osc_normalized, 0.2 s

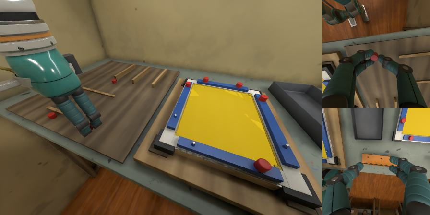R 334 -427 204, 0 0 -100, 1 -100 0, 60, tips 0 -39 145, 12 38 146, -12 38 146. L 307 211 64, 0 -1 -100, 35 94 -1, 6, tips 0 11 144, 12 -13 146, -12 -12 145. Base. Head 12 41. Camera 190 17 246, 74 15 -66, 20 -98 0

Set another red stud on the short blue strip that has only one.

[0.000, 0.000, 0.000, 0.000, 0.000, 0.000, 0.05, 0.000, 0.000, 0.000, 0.000, 0.000, 0.000, 0.000, 0.000, 0.000, 0.010, -0.322, 0.086, -0.003, -0.003, -0.121, 1.00, 0.000, 0.007, 0.001, 0.000, 0.000, 0.000, 0.000, -0.008, 0.009, 0.000, 0.000, 0.000, 0.000, 0.000]
